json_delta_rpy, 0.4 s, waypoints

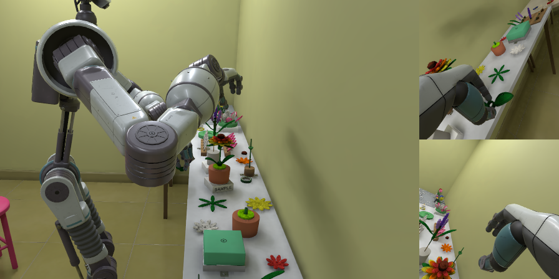R 552 -140 425, 43 34 -84, 66 52 55, 64, tips 21 16 153, 34 100 155, 9 100 155. L 403 -5 97, 10 -5 -99, -60 80 -11, 7, tips 21 -38 153, 24 -76 155, 9 -55 90. Camera 31 -1378 692, 32 89 -31, 95 -32 4

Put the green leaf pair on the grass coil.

{"right": {"position": {"x": 0.1, "y": -0.3, "z": -0.2}, "rotation": {"roll": 0.1, "pitch": 0.0, "yaw": 0.0}, "thumb": {"thumb_x": 0.0, "thumb_y": 0.1, "thumb_z": 0.0}, "index": {"index_x": 0.0, "index_y": 0.2, "index_z": 0.0}}, "left": {"position": {"x": 25.1, "y": -145.1, "z": 2.9}, "rotation": {"roll": 1.9, "pitch": 3.5, "yaw": 8.6}, "grip": 0.04, "thumb": {"thumb_x": -0.1, "thumb_y": -0.6, "thumb_z": 0.1}, "index": {"index_x": -0.1, "index_y": 1.3, "index_z": -0.4}, "middle": {"middle_x": 0.0, "middle_y": 0.1, "middle_z": -0.2}}}
